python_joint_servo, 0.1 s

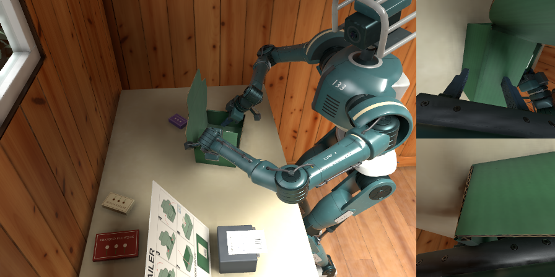R joints 51 47 -75 122 -153 96 -100, 442 -220 27, 50 -27 -83, 24 96 -16, 29. L joints 78 28 -87 79 114 -65 27, 497 14 93, -16 -60 -79, -20 -76 62, 64. Torso joints 345. Base. Camera 576 943 1023, -4 -73 -69, -100 7 -2
right.servo_j([0.888, 0.826, -1.310, 2.132, -2.677, 1.676, -1.742])
right.gripper.move(0.029)
left.servo_j([1.370, 0.487, -1.525, 1.375, 1.988, -1.129, 0.475])
left.gripper.move(0.064)
torso.move(0.345)
base.move(0.000, 0.000, 0.000)

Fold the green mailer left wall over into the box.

right.servo_j([0.861, 0.820, -1.348, 2.108, -2.755, 1.652, -1.716])
left.servo_j([1.461, 0.376, -1.641, 1.385, 1.827, -1.153, 0.672])
left.gripper.move(0.052)
torso.move(0.343)
